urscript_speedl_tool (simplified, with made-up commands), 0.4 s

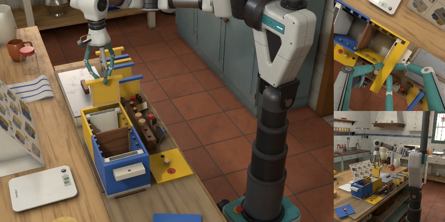R -249 921 1527, 2 100 -4, -36 5 93, 24, tips 0 -22 201, 14 9 199, -15 8 199. Base. Camera 1212, -1 57 82, 100 2 0

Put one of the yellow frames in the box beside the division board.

speedl(in_tool([0.030, -0.188, 0.040, 0.02, -0.01, 0.00]), a=5)
rq_move(241)
set_thumb([0.000, 0.000, 0.000])
set_index([0.000, 0.000, 0.000])
set_middle([0.000, 0.000, 0.000])
set_base([0.000, 0.000, 0.000])
